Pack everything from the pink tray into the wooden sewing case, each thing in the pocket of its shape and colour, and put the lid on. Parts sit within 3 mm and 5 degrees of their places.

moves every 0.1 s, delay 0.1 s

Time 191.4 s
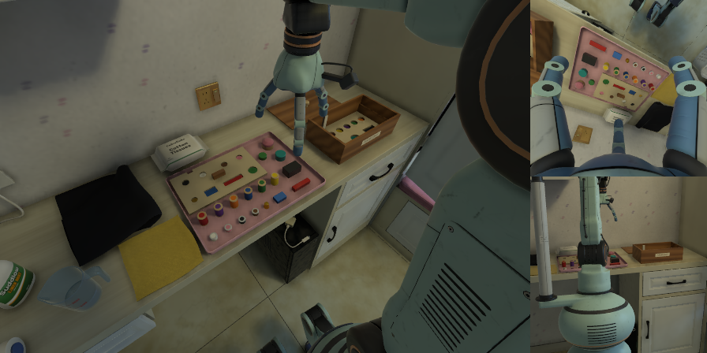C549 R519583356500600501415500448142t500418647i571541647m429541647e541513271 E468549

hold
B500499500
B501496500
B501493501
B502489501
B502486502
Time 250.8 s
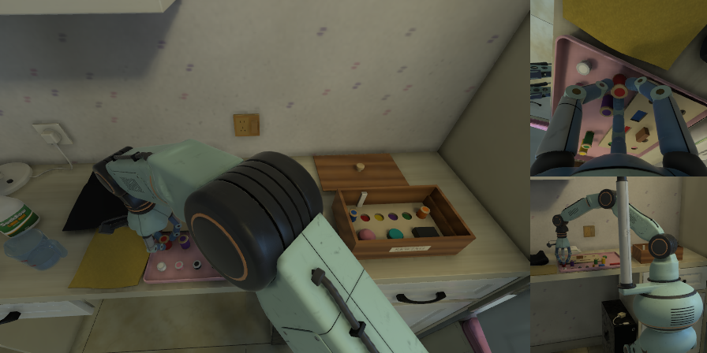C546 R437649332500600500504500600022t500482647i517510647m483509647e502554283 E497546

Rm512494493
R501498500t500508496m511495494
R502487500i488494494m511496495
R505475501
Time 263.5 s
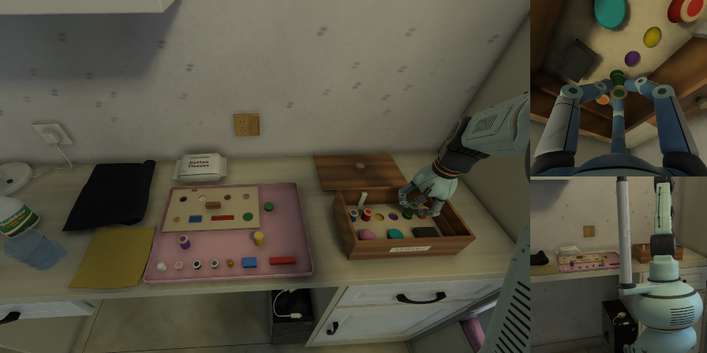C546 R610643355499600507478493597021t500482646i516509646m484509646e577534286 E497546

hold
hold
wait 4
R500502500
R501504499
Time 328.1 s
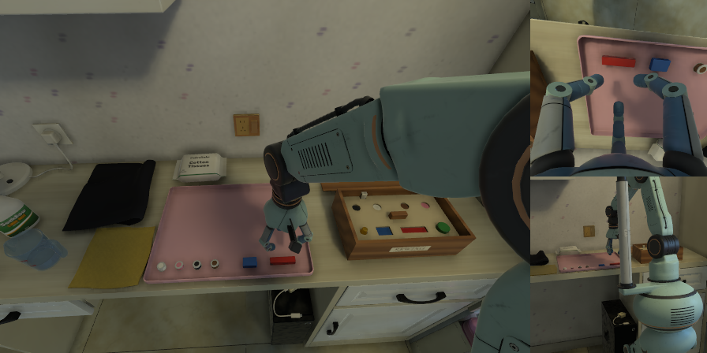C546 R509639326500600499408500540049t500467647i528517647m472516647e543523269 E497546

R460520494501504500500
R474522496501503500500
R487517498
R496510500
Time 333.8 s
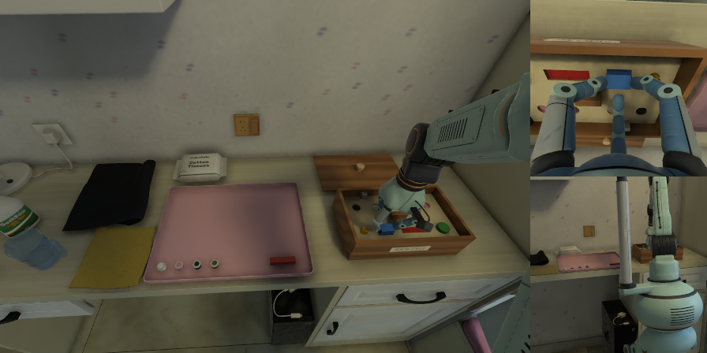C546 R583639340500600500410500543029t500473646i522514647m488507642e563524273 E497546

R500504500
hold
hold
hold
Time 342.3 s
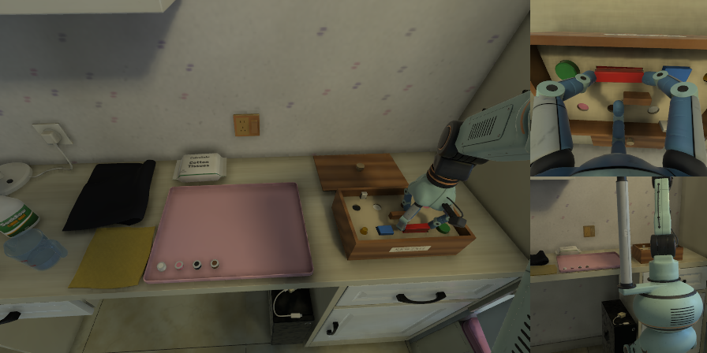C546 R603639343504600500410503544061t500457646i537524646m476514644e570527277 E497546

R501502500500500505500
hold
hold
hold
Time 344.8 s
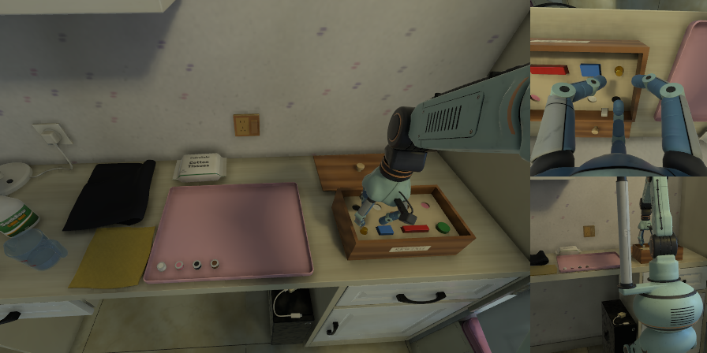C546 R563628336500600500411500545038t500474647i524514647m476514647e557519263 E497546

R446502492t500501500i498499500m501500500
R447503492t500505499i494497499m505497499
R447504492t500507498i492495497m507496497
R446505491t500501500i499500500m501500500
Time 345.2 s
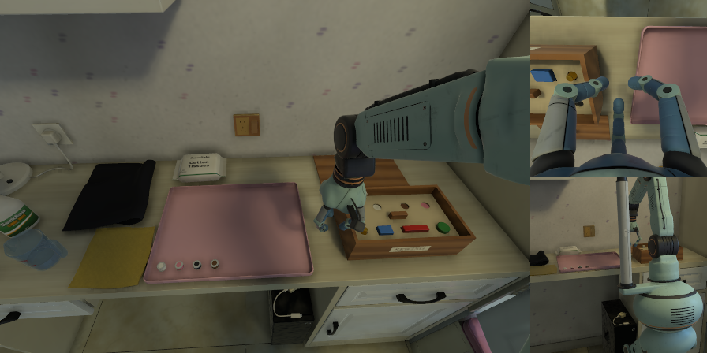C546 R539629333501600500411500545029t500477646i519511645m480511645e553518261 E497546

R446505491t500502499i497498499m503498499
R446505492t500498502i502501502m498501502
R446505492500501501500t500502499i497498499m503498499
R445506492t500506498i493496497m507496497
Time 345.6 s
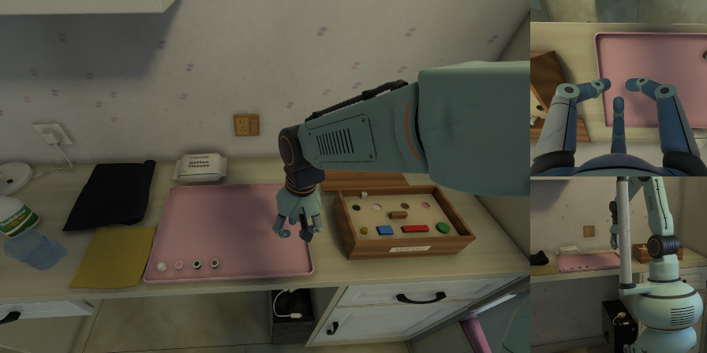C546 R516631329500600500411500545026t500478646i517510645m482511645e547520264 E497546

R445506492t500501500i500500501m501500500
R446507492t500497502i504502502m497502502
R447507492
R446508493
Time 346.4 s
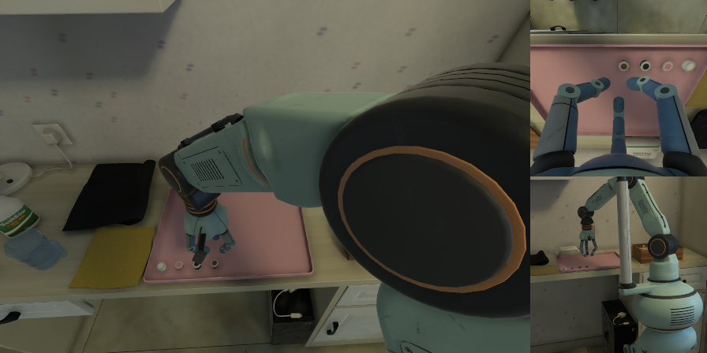C546 R468638321501600500411501546028t500477647i519511646m481511646e525530273 E497546

R449517492
R459521494500501501500
R473525497
R487522499
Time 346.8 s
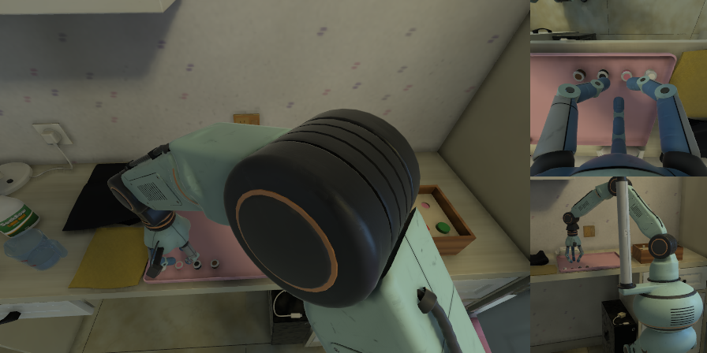C546 R450647319501600500412501547028t500477647i519511646m481511646e512539277 E497546

R495513500
hold
R501501500
hold
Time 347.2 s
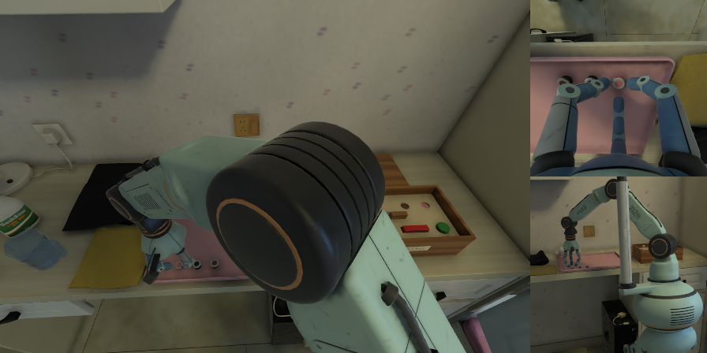C546 R449650318500600500412500547028t500477647i519511646m481511646e510541277 E497546

hold
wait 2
R500505499
R500510498t500505500i496498500m504498500
R499510498
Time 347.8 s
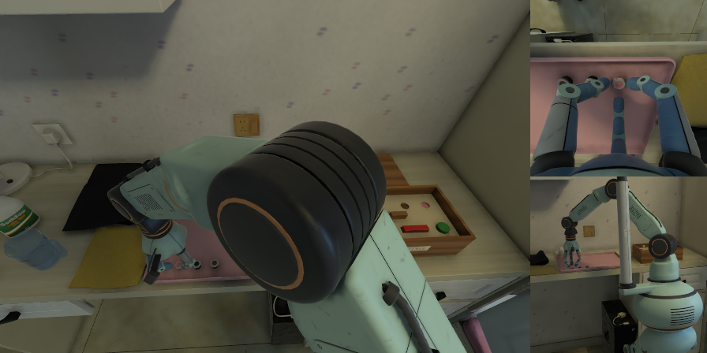C546 R449651318500600500412500547028t500477647i519511646m481511646e510542278 E497546

R499507499t500506500m504498500
Rt500505500i496498500m504497500
Rt500505500i496498500m504497500
Rt500500499i498499500m499500500
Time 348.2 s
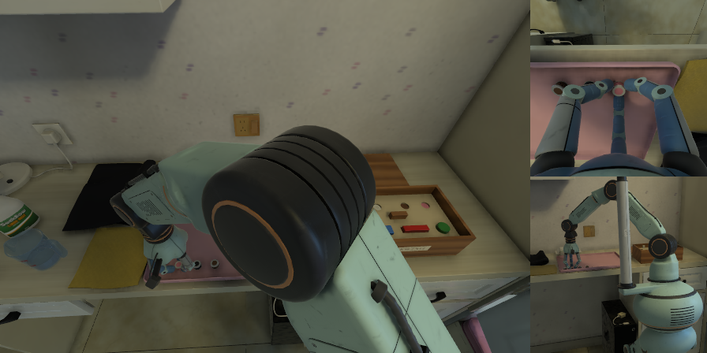C546 R449654318500600500412500547018t500484647i515509647m485509647e509542278 E497546

Rt500504498i496497498m504497498
Rt500508496i491495495m509494495
Rt500509496i490494494m511493494
Rt500507497i492496496m509495496
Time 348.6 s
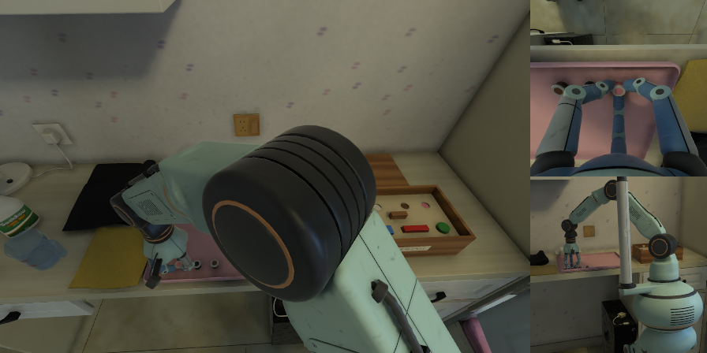C546 R449654318500600500412500547016t500485646i514508646m486508646e509542278 E497546

Rm509495495
Ri493496496
Ri492495496
hold
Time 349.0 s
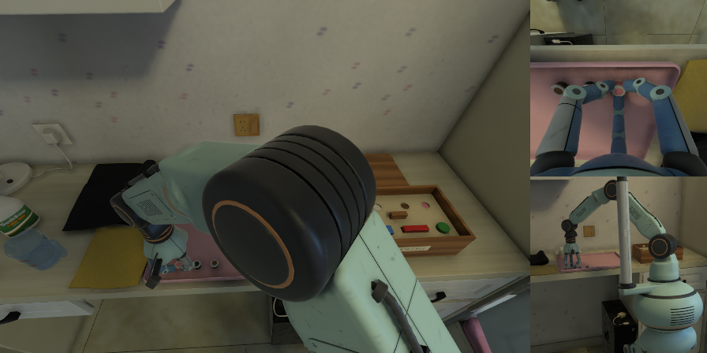C546 R449654318500600500412500547016t500485646i514508646m486509646e509542278 E497546

R501498501t500507496
R503489501i491495495m509494495
R507481501500501500500t500508497m510494495
R521478504500502500500t500508497
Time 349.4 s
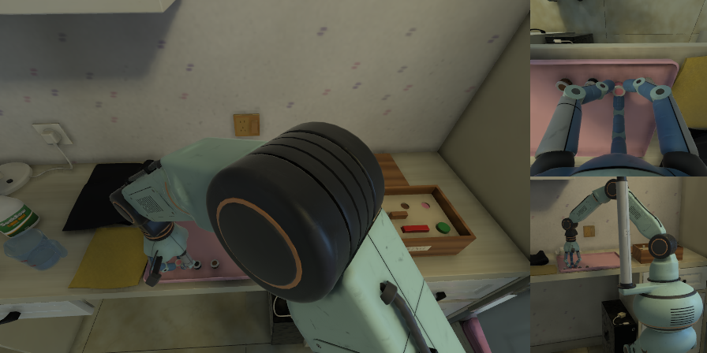C546 R450649318500600500412500547016t500485646i514508646m486508646e511540277 E497546

R536478508500503500500
R545482511500504500500i490495495
R549486511500505500500t500509496i489494495m511493494
R549489511500506500500i489494494
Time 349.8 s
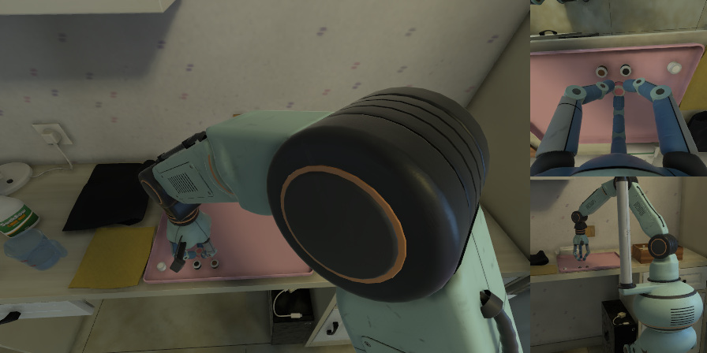C546 R469641322499600500415499552016t500485646i514508646m486508646e524531274 E497546

R550490511499506499500m512493494
R551491512499506499500
R551492512500506499500
R550493511500506499500
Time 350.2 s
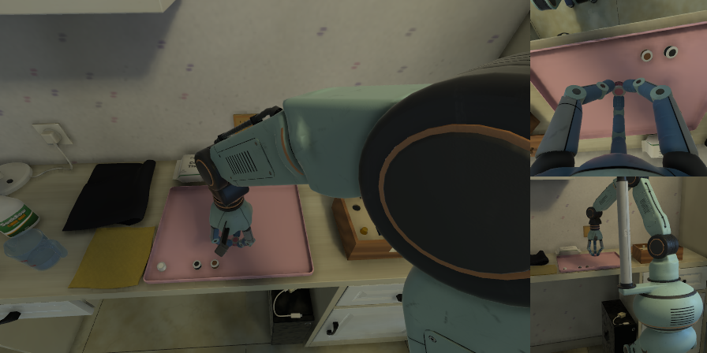C546 R491637328499600500420499560016t500485646i514508646m486508646e536525271 E497546

R551493512500506499500
R551493512500506499500
R551493512500507499500
R550493512500507499500
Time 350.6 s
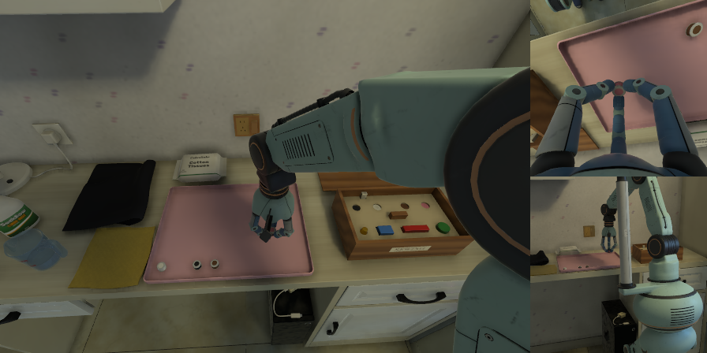C546 R514634333499600500426500567016t500485646i514508646m486508646e545522268 E497546

R551493512500507499500
R550494512500507499500
R551495512500507499500
R551495512500507499500
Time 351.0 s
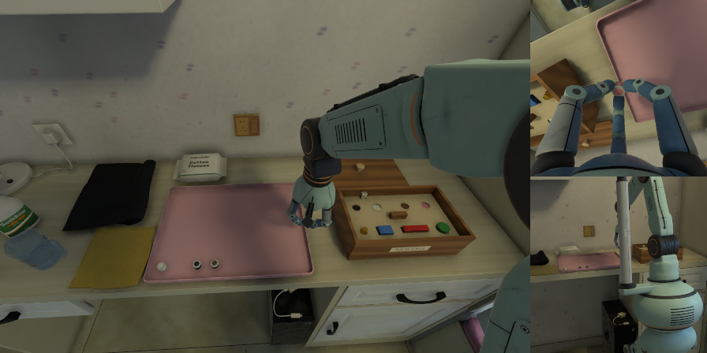C546 R536632338499600500434500575016t500485646i514508646m486508646e552521267 E497546

R550495512500507499500
R551495512500507499500
R551495512500506499500
R550495512501506499500
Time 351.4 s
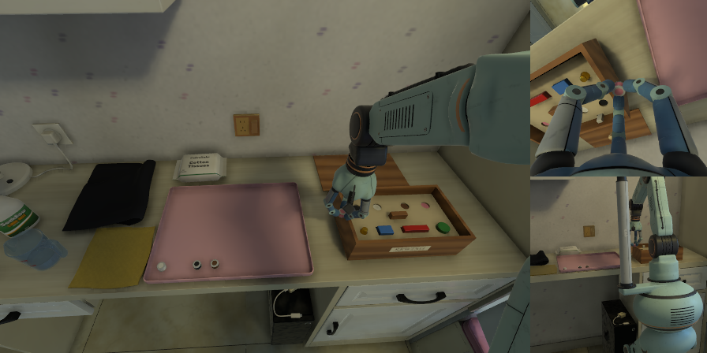C546 R559629343499600500442500581016t500485646i514508646m486508646e557521269 E497546

R551496512501507499500
R551497512500507499500
R552498513500506499500
R550499513500505500500
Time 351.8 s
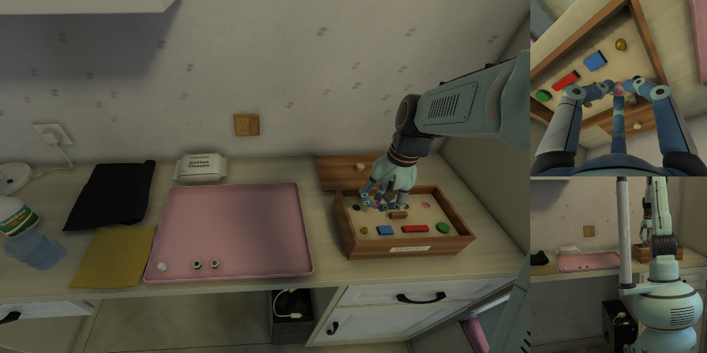C546 R582628348500600500450500587016t500485646i514508646m486508646e563524274 E497546

R550499513500506500500
R551500512500506499500
R551503512500505499500
R549507512500504499500
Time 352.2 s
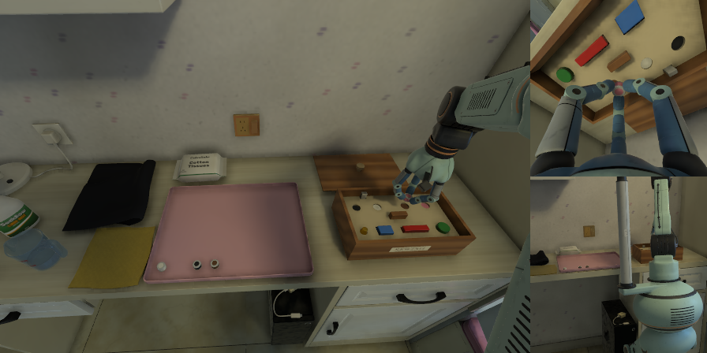C546 R605628354499600499457500591016t500485646i514508646m486508646e572530281 E497546

R545512511501504499500
R533518508501503499500
R518522504500502499500
R507516501
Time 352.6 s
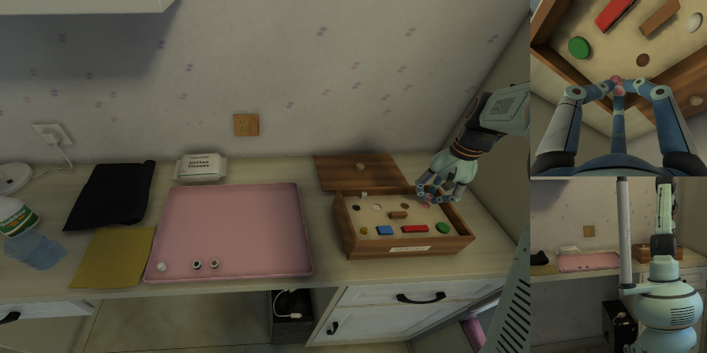C546 R619635357499600499462500592016t500485646i514508646m486508646e580537288 E497546

R501507500
hold
hold
hold
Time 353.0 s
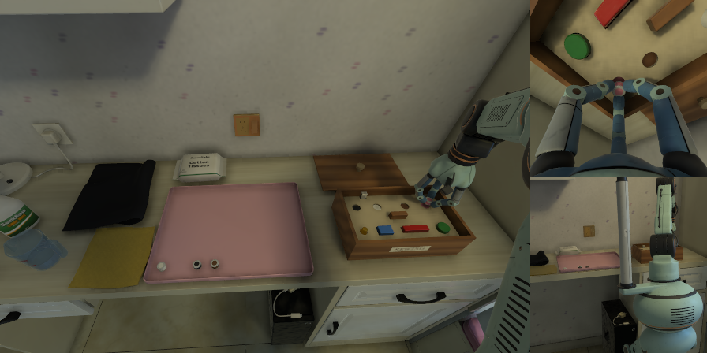C546 R620637357500600500462500592016t500485646i514508646m486508646e581538289 E497546

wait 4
R500503500
R500506499
R500508499
R500507500
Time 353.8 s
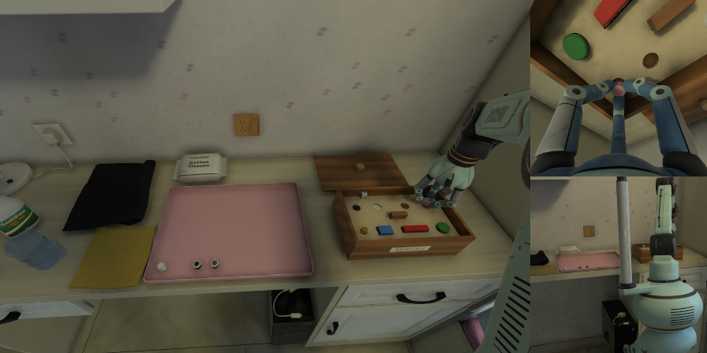C546 R620639357500600500462500592016t500485646i514508646m486508646e581538289 E497546

R500504500
hold
hold
Rt500507497i492496496m509494495
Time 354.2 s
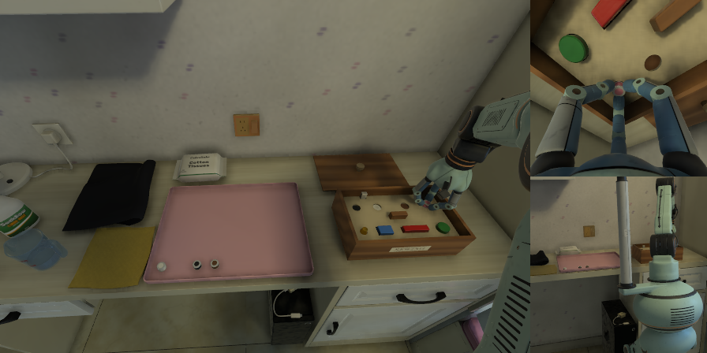C546 R620640357500600500462500592016t500485646i514508646m486508646e581539289 E497546

Rt500502499i497499499m503498499
Rt500499500i501501500m499501500
Rt500497500i503501500m497502500
Rt500495500i504502500m496503500
Rt500493500i505503500m495503500
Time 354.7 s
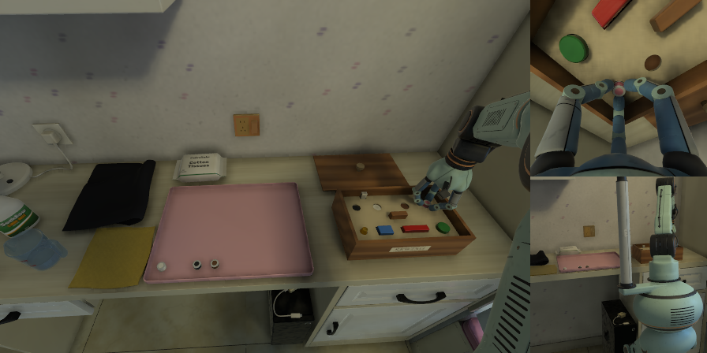C546 R620640357500600500462500592022t500482647i516509646m483510646e581539289 E497546

Rt500495500m497502500
Rm498500500
R500498500
R499489500
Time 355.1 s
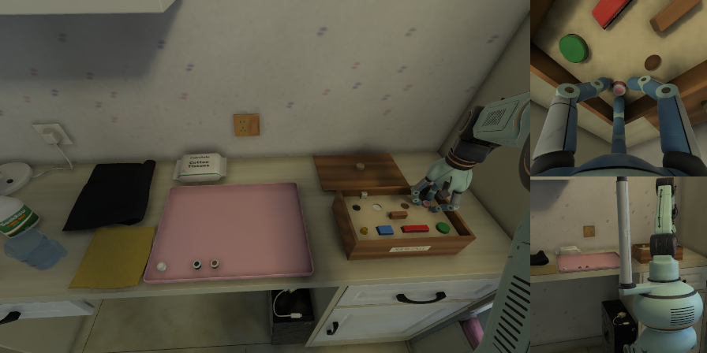C546 R620640357500600500462500592030t500477647i520512646m480511646e581539289 E497546

R496479499t500501500m501500500
R484476495500498500500i499500500
R469478492500497500500
R457485490500496500500
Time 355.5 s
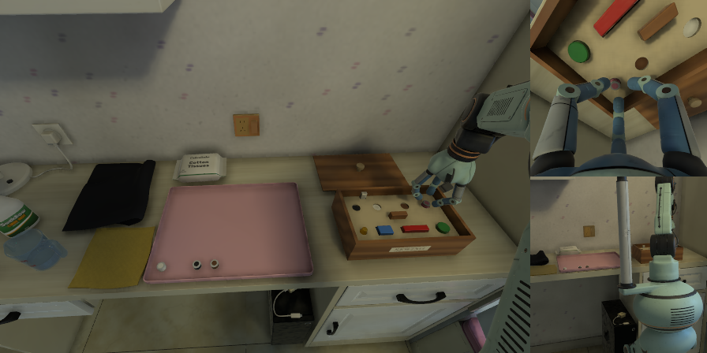C546 R612631355500600500460500592029t500478647i520512646m481511646e576533284 E497546

R451491489500496500500
R449495488500495501500
R448498487500495501500
R449500487499495500500m499500500
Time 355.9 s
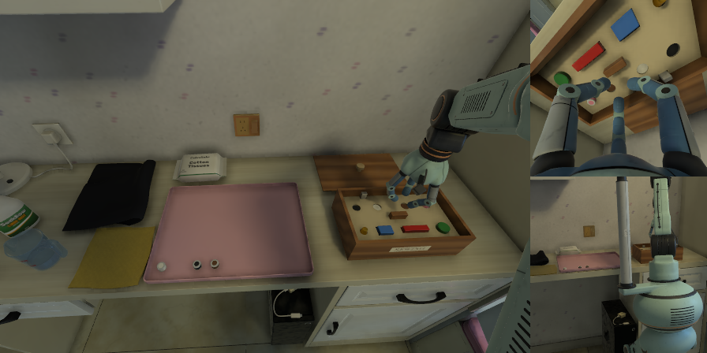C546 R590628350500600501453500588029t500478647i519512646m481511646e566525276 E497546

R449501487499494500500
R448501487500494501500
R449502487500494501500
R448503487499494501500
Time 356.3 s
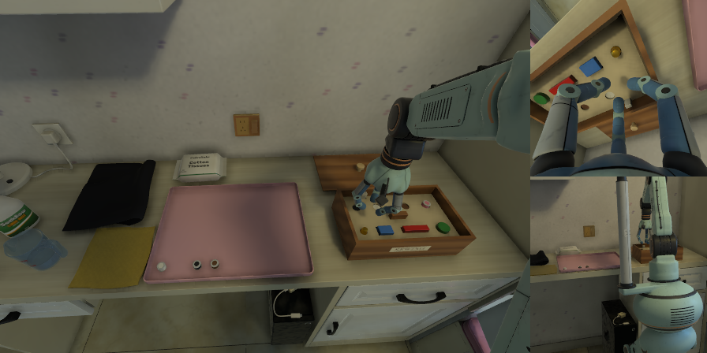C546 R567629344501600501446500584029t500478647i519512646m480511646e559522269 E497546

R448503488499494501500
R449503488500493501500
R448504487500493501500
R448504487500493501500
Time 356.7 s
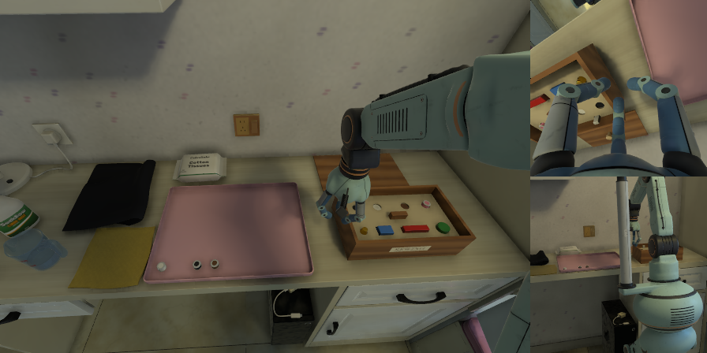C546 R544630339501600500437500578029t500478647i519512646m480511646e553520266 E497546

R448504488500494501500
R449505488499494501500
R449505488499493501500
R448506488500493501500
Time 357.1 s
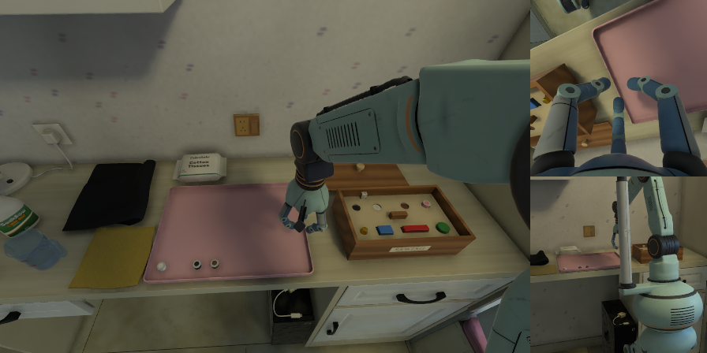C546 R521632333501600500430501571029t500478647i519512646m480511646e548521266 E497546

R448506488500494501500
R449506488500494501500
R449507488500494501500
R448507488500494501500
